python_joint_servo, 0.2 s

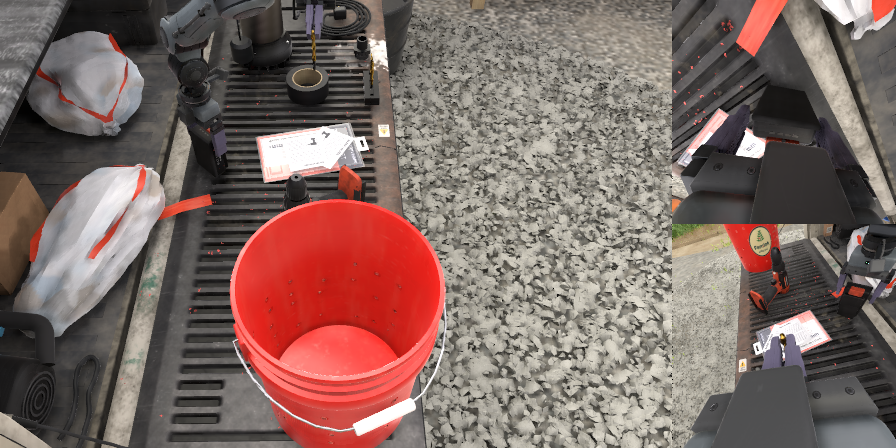R joints 54 69 -122 115 1 18 28, 242 -155 241, 6 86 -50, 100 -7 0, 9. L joints 66 -4 -129 45 -47 6 -165, 497 52 94, 0 0 -100, 72 -70 0, 94. Torso joints 681. Base. Camera 188 1088 1069, 0 -62 -78, -100 1 -1
right.servo_j([0.948, 1.203, -2.129, 2.002, 0.023, 0.318, 0.497])
right.gripper.move(0.009)
left.servo_j([1.153, -0.064, -2.250, 0.781, -0.818, 0.112, -2.879])
left.gripper.move(0.094)
torso.move(0.681)
base.move(0.000, 0.000, 0.000)

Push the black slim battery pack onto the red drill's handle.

right.servo_j([0.947, 1.203, -2.129, 2.002, 0.024, 0.319, 0.497])
right.gripper.move(0.000)
left.servo_j([1.102, -0.106, -2.280, 0.670, -0.793, 0.148, -2.905])
